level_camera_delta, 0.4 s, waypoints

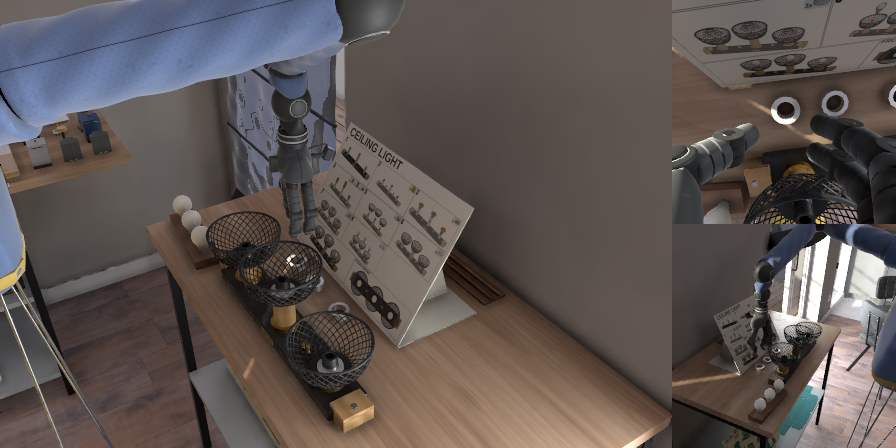R -98 752 1152, -2 100 -1, 32 -1 -95, 47, tips 0 -35 177, 15 34 178, -15 34 178. Base. Camera 877, -1 55 83, 100 2 0

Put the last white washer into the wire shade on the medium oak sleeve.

R496597498501499499499t500501500i500500500m500500500 B500500500
